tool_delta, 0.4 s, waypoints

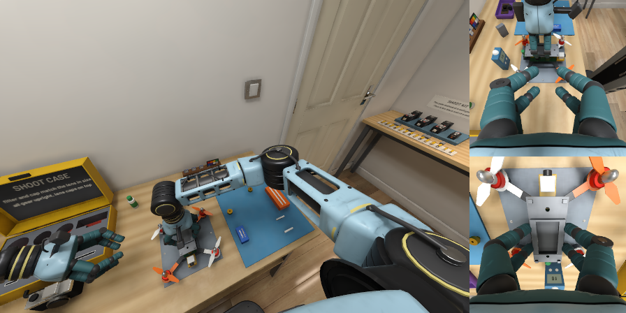R -176 568 228, 0 100 0, -91 0 -41, 45, tips 19 -31 131, 19 31 131, -19 31 131, -19 -31 131. L -318 467 143, 72 62 32, 41 0 -91, 26, tips 19 21 131, 19 -21 131, -19 -21 131, -19 21 131. Base. Camera 1456, 0 67 75, 100 0 0

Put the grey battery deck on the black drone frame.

R502500511500500500485t500510498i500484497m500484497r500516497 L500500500500500500499t500500500i500500500m500499500r500501500 B500500500
